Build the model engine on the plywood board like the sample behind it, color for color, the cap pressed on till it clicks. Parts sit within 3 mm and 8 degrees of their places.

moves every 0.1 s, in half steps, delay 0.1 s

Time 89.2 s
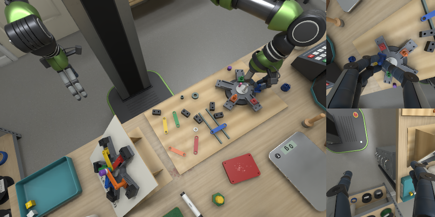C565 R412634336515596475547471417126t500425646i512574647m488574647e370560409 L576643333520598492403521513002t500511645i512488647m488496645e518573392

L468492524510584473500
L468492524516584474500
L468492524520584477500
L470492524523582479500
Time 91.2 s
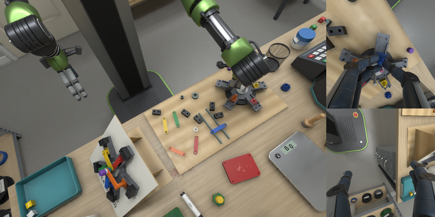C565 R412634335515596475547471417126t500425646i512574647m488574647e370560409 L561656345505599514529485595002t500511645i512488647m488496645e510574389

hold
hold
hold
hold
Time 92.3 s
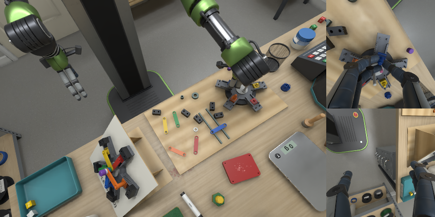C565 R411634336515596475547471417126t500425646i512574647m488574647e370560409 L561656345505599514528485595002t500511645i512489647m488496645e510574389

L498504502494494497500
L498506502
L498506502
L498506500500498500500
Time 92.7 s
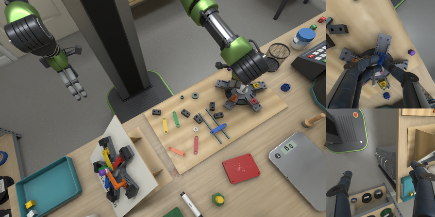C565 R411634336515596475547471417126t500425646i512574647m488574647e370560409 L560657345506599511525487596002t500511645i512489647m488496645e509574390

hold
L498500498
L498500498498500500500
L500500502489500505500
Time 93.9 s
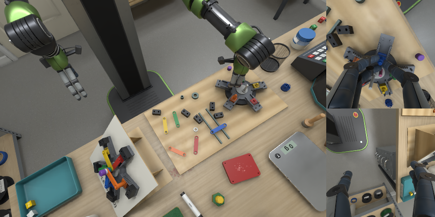C565 R411634336515596475547471417126t500425646i512574647m488574647e370560409 L561659346497600492524508597002t500511645i512489647m488496645e507576398

hold
hold
hold
Lt500497499i500506498
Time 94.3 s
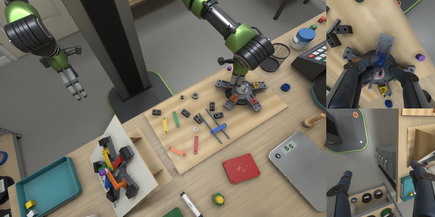C565 R411634336515596475547471417126t500425646i512574647m488574647e370560409 L561659346497600492524508597002t500511645i512489647m488496645e507576397

Lt500499500i500502500
Lt500501500i500499500m500499500
Lt500502500i500498500m500497500
Lt500503499i500497499m500496500
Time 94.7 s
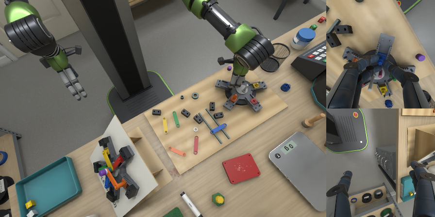C565 R411634336515596475547471417126t500425646i512574647m488574647e370560409 L561659346497600492524508597004t500512646i512487647m488496645e507576397

Lt500504499i500496499m500495500
Lt500505500m500491501
Lt500503500i500498500
Lm500493501
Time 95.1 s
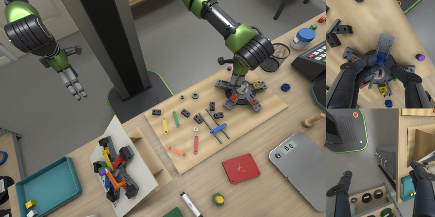C565 R411634336515596475547471417126t500425646i512574647m488574647e370560409 L561659346497600492524508597013t500517645i512484646m488489645e507576397

hold
hold
L498486502
L498470502t500505500i500495500m500494500
L498438500t500513500i500487500m500487500
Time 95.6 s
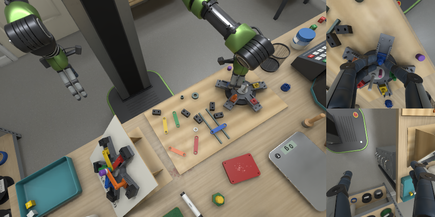C565 R411634336515596475547471417126t500425646i512574647m488574647e370560409 L561659346497600492524508597017t500517645i512484647m488484646e507576398

L497416495500506500500i500488500
L487420476500526498500
L474444454503550496500
L461478432503570494500
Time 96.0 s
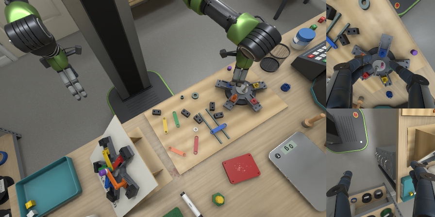C565 R411634336515596475547471417126t500425646i512574647m488574647e370560409 L561648345498600492528508596040t500529645i512472647m488473646e505577400

L457504419505582495500
L456520415503588494500
L456526415503588496500
L456528415503588496500
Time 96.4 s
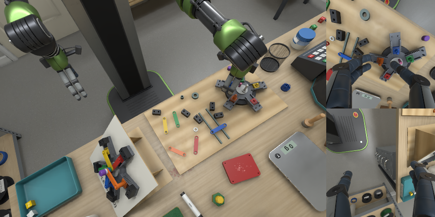C565 R411634336515596475547471417126t500425646i512574647m488574647e370560409 L554646333498600496565505576042t500530645i512471647m488471646e503577397

L455530419502586498500
L460542430502576498500
L468552443500562498500
L479554463500540500500
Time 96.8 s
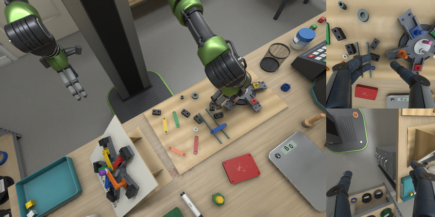C565 R411634336515596475547471417126t500425646i512574647m488574647e370560409 L547652319498600499593502536042t500530645i512471647m488471646e502575392

L489546480
L495528493
L498514502498502500500
hold
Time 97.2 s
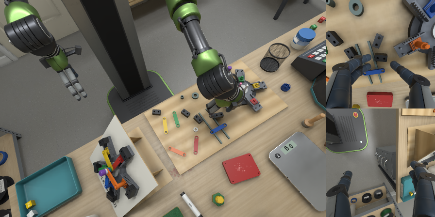C565 R411634336515596475547471417126t500425646i512574647m488574647e370560409 L545660314497600500598502519042t500530645i512471647m488471646e503574388

hold
hold
hold
hold
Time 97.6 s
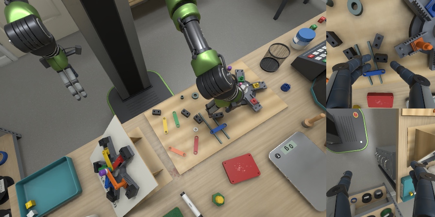C565 R411634336515596475547471417126t500425646i512574647m488574647e370560409 L544660314498600500598502518042t500530645i512471647m488471646e502574388

L500506500
L500514502
L500522502
L500528502
L500526500
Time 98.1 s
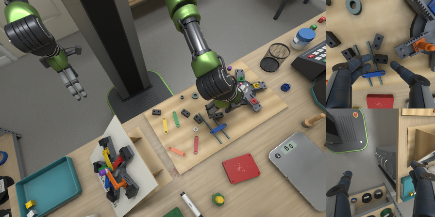C565 R411634336515596475547471417126t500425646i512574647m488574647e370560409 L544662314498600500598502518042t500530645i512471647m488471646e503574387

L500520500
L500512502
hold
hold
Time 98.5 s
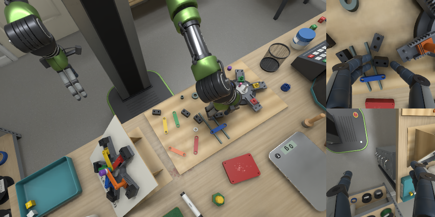C565 R411634336515596475547471417126t500425646i512574647m488574647e370560409 L545666314498600500598502518042t500530645i512471647m488471646e503574385

Lt500497500i500504500m500503500
Lt500496500i500505500m500504500
Li500505500
Lt500496500i500505500m500504500
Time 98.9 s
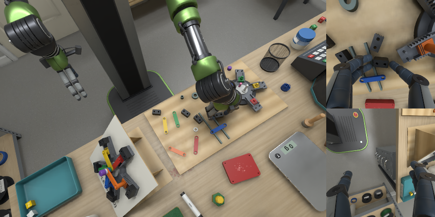C565 R411634336515596475547471417126t500425646i512574647m488574647e370560409 L545666314498600500598502518037t500528645i512474647m488474646e503574385

Lt500496501i500505500m500504501
Li500505500m500504501
Lt500496500i500505500m500504500
Lt500501500i500500499m500506500
Lt500498499i500502499m500502499
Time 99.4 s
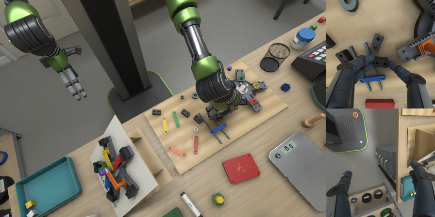C565 R411634336515596475547471417126t500425646i512574647m488574647e370560409 L545666314498600500598502518030t500524646i512478647m488477647e503574385

Lt500495499i500504499m500503499
Lt500493498
hold
Lt500495499m500503499
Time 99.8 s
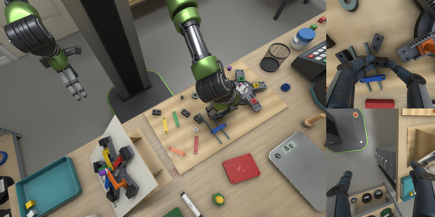C565 R411634336515596475547471417126t500425646i512574647m488574647e370560409 L545666314498600500598502518028t500524646i512479647m488478647e503574385

hold
Lt500496499
hold
hold
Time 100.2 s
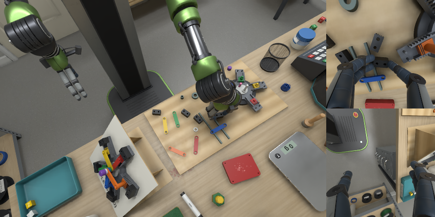C565 R411634336515596475547471417126t500425646i512574647m488574647e370560409 L545666314498600500598502518028t500523646i512479647m488478647e503574385

L498486500
L500470500
L500440500
L505418505500498500500
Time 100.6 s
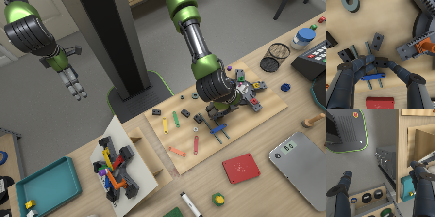C565 R411634336515596475547471417126t500425646i512574647m488574647e370560409 L545664314498600500598502518028t500523645i512479647m488478647e503574386

L531410509500492500500
L563420513500484500500
L600448519500476502500
L628474522502468502500
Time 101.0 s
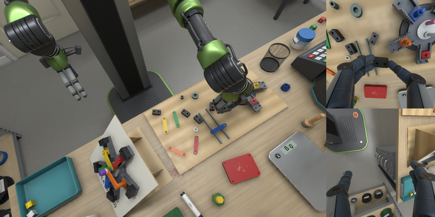C565 R411634336515596475547471417126t500425646i512574647m488574647e370560409 L550650315498600499597502524028t500523645i512479647m488478647e503575390

L642492526502466502500
L642500524502466500500
L620516523500470500500
L590534517500476498500
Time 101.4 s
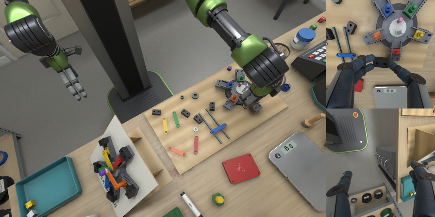C565 R412634336515596475547471417126t500425646i512574647m488574647e370560409 L573649319496600499591504541028t500523645i512479647m488478647e512571384

L553544514
L525540508
L508526503500498500500
hold
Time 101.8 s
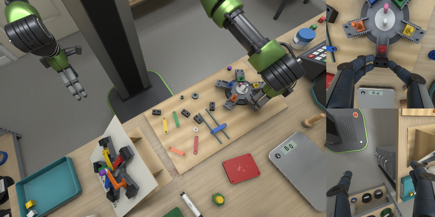C565 R412634336515596475547471417126t500425646i512574647m488574647e370560409 L583656321497600499587503549028t500523645i512479647m488478647e521567377

hold
hold
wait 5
L498502502502500498500
L500506500504500499500
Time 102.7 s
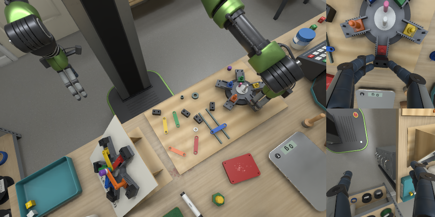C565 R412634336515596475547471417126t500425646i512574647m488574647e370560409 L583657321496600499587504549028t500523645i512479647m488478647e522566376

L500508500504500499500
L500510500
L498512502
L498512502
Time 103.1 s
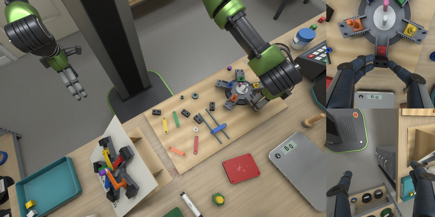C565 R412634336515596475547471417126t500425646i512574647m488574647e370560409 L583658321497600501587502549028t500523645i512479647m488478647e523564374

L498512502
L498512502
hold
hold
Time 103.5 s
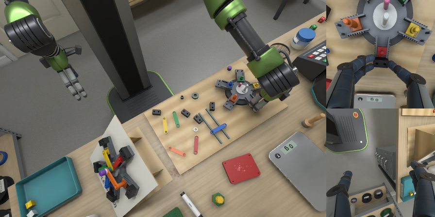C565 R412634336515596475547471417126t500425646i512574647m488574647e370560409 L583661321497600501587502549028t500523645i512479647m488478647e524563373

hold
hold
Lt500498500i500502500m500502500
Lt500501500i500501500m500501500
Lt500502500i500498500m500498500
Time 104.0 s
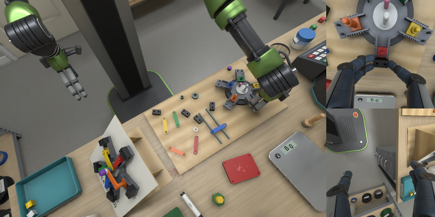C565 R411634336515596475547471417126t500425646i512574647m488574647e370560409 L583661321497600501587502549029t500524646i512478647m488478647e524563372

Lt500503500i500497500m500497500
Lt500503500i500495500m500495500
Li500495500
hold
hold
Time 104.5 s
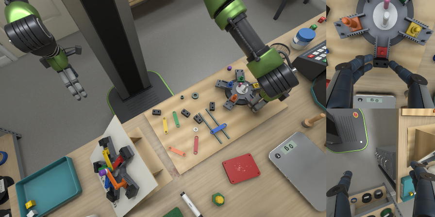C565 R412634336515596475547471417126t500425646i512574647m488574647e370560409 L583661321497600501587502549036t500527646i512474647m488474647e524563372

hold
hold
L500486502i500501500
L498472502500498500500
L484448500498488498500
